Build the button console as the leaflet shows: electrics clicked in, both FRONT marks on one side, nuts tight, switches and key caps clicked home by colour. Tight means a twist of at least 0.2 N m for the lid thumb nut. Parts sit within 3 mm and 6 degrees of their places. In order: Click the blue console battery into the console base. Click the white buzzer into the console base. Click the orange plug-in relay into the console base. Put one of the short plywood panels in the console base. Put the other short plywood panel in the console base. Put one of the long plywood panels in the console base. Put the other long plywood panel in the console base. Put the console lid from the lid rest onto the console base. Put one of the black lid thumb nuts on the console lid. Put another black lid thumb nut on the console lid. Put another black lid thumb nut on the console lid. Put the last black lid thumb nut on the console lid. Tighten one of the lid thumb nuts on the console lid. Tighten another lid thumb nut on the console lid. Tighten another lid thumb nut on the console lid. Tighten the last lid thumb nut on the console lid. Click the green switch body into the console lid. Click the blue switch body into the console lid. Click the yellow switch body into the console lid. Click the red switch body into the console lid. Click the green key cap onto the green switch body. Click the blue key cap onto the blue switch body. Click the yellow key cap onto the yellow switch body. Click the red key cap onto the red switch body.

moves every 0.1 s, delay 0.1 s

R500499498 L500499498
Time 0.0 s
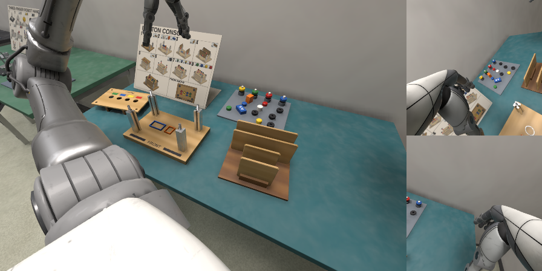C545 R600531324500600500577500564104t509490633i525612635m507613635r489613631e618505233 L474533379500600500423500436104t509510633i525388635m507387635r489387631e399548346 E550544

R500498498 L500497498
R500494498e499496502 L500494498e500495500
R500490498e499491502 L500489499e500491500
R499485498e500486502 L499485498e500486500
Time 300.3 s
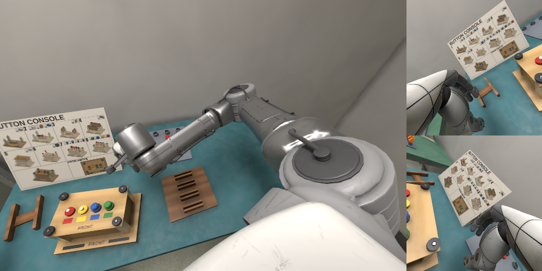C547 R433633338500600500425500566051t513517634i526584635m506584635r489543571e531582361 L340629267500600500539500408044t514480634i525420635m506419635r490457571e364576156 E462547

R536516551500503500500e548492502
R536518550500504500500e544494499
R535522548e539496496
R533526546501503500500e533498495
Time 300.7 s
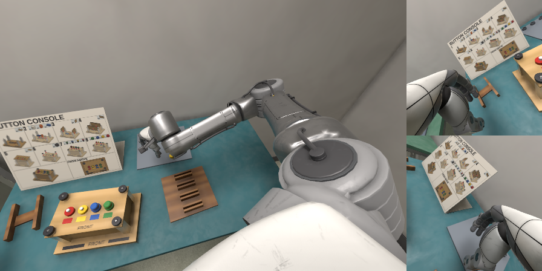C547 R448640359500600500428500569051t513517634i526584635m506584635r489543571e551578362 L340629267500600500539500408044t514480634i525420635m506419635r490457571e364576156 E462547

R527529539e524503494
R521531529500502501500e515509494
R513528517500502501500e507512494
R507523508
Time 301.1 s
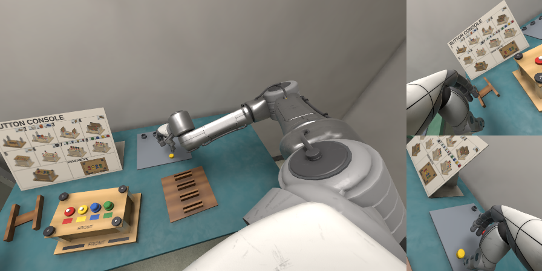C547 R458653374500600499430500571051t513517634i526584635m506584635r489543571e562578359 L340629267500600500539500408044t514480634i525420635m506419635r490457571e364576156 E462547

R503513502
R502505500
hold
hold
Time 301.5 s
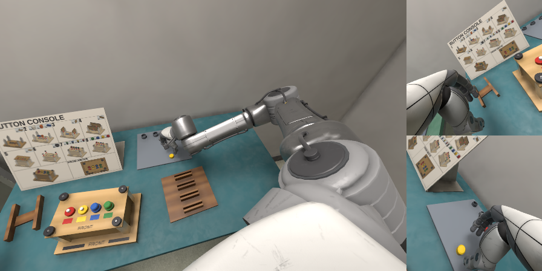C547 R459658376499600500430500572051t513517634i526584635m506584635r489543571e563582358 L340629267500600500539500408044t514480634i525420635m506419635r490457571e364576156 E462547

R500501499t500502500i500499500m500499500
R500505499t501505500i500496500m500496500
R501510499
R501513499500500499500t501504500i500496500m500496500
R501516499t501503500i500496500m500496500
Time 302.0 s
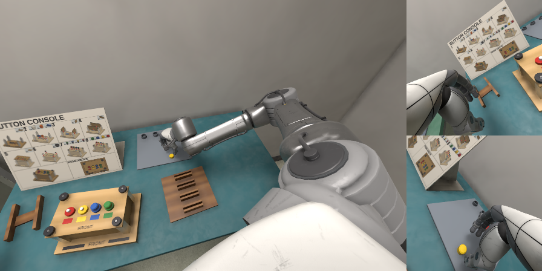C547 R459661375500600500430500572043t514521634i526580635m506580635r489543571e562585357 L340629267500600500539500408044t514480634i525420635m506419635r490457571e364576156 E462547

R501517499t500503500i500496500m500496500
R501517498t500503500i500496500m500496500
R501515499t500503500i500496500m500496500
R501511500t500503500i500496500m501496500
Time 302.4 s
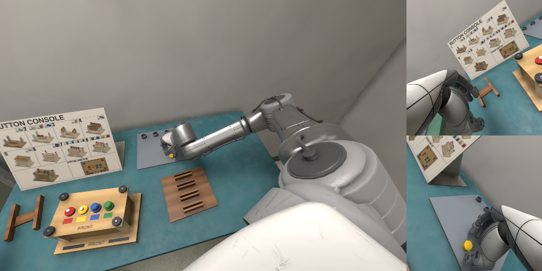C547 R459668375501600500430501572036t514524634i526576635m506576635r489543571e561588355 L340629267500600500539500408044t514480634i525420635m506419635r490457571e364576156 E462547

R501508500t500503500i500497500m501496500
Rt501503500i500496500m500496500
Rt501503500m500496500
Rt501504500i500496500m500496500
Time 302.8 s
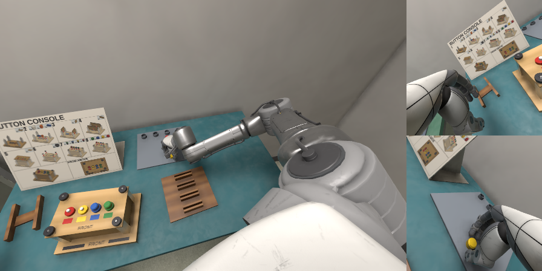C547 R459672375500600500430500572028t515527634i526572635m507571635r489543571e561591354 L340629267500600500539500408044t514480634i525420635m506419635r490457571e364576156 E462547

R501500500i500496500m500496500
Rt501503500m500496500
Rt501503500i500496500m500496500
Rt501504500i500496500m500495500
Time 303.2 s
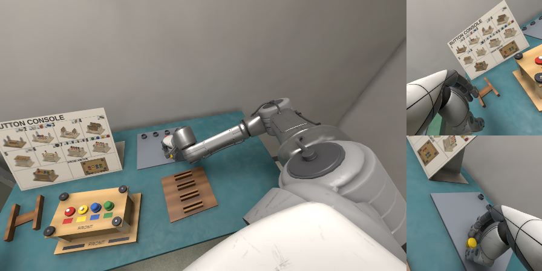C547 R459672375500600500430500572020t515531634i526567635m507566635r489543571e561591354 L340629267500600500539500408044t514480634i525420635m506419635r490457571e364576156 E462547

Rt500499500i500496500m500501500
Ri500496500
Rt501508498i499498499m500496498
R501498499t502517496i498496498m499492497r500500497
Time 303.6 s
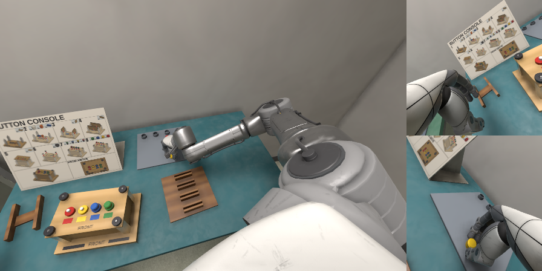C547 R459672375500600500430500572019t515530634i526563635m507566635r489543571e561591354 L340629267500600500539500408044t514480634i525420635m506419635r490457571e364576156 E462547

R501490499t502523493i498493497m499489496e499493504
R500479498t501517495m499492497r500500497e500486507
R495467492t501516495m500491496r500500497e498482509
R488459484500499500500t501516495r500500497e493482509
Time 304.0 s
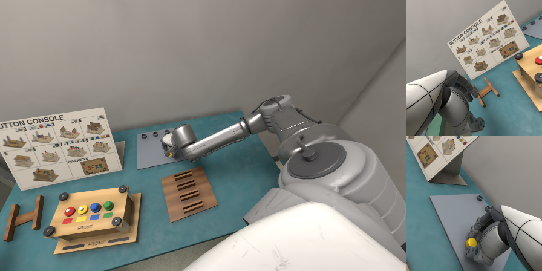C547 R459667375500600500430500572015t516534634i526564635m506565635r489543568e561588356 L340629267500600500539500408044t514480634i525420635m506419635r490457571e364576156 E462547

R478456472500498500500t501517495i498491497m500490496r500500497e483486509
R470459462500497500500t501518495r500501497e472493508
R464466454500497500500t501518494r500501497e462498507
R461471451500497500500t501519494r500501497e455503504
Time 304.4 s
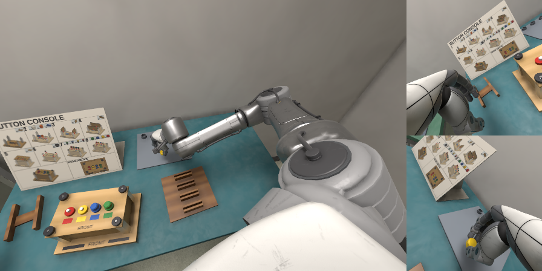C547 R448649362500600501428499570015t516533634i525564635m507564635r489544564e552583360 L340629267500600500539500408044t514480634i525420635m506419635r490457571e364576156 E462547

R461475450500497499500t501519494e450505501
R461478449500497499500t501518494r500501498e446505498
R460479449500496500500t501518494m499490495e444504495
R460480449499496500500t501518494r500502499e442504491
